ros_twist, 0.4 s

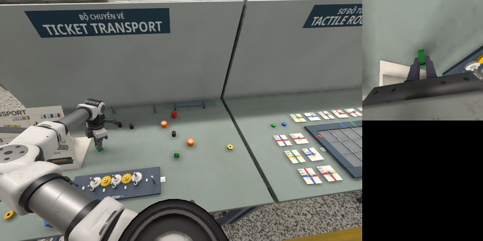R 709 359 856, -22 25 -94, -76 -65 0, 15. Base. Camera 250 -10 1469, 69 -9 -72, -12 -99 0

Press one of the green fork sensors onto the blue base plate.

twist: {linear: {x: -0.004, y: -0.007, z: 0.057}, angular: {x: 0.00, y: 0.00, z: 0.09}}
gripper: {position: 0.000}
cmd_vel: {linear: {x: 0.000, y: 0.000}, angular: {z: 0.000}}
